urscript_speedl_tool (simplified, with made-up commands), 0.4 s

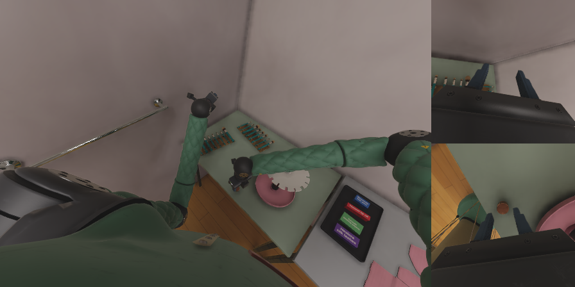R 121 755 322, 1 100 0, 84 0 54, 43. L -26 462 705, 18 37 91, 66 -73 17, 60. Base. Camera 1564, 0 77 64, 100 0 0

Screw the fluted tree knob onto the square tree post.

right: speedl(in_tool([-0.004, 0.003, 0.001, 0.00, 0.00, 0.00]), a=5)
right: rq_move(154)
left: speedl(in_tool([0.000, 0.000, 0.000, 0.00, 0.00, 0.00]), a=5)
left: rq_move(116)
set_base([0.000, 0.000, 0.000])
